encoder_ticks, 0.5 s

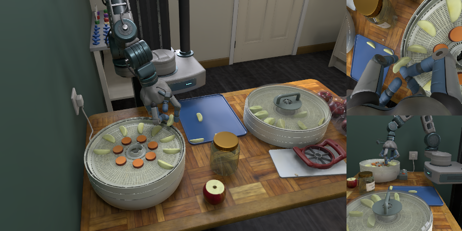R joints 82 -79 12 120 -20 41 130, 436 -89 171, 10 25 -96, -47 -84 -27, 12, tips 0 -34 162, 21 0 125, 0 -3 148, -21 0 125. Torso joints 585. Base. Camera 1193 -274 772, -77 21 -60, 30 95 -5
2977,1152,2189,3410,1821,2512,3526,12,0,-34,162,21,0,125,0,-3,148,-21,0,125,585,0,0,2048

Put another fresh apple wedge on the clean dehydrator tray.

2965,1305,2309,3193,1837,2637,3506,0,0,-32,161,20,0,124,0,-7,145,-20,0,124,585,0,0,2048
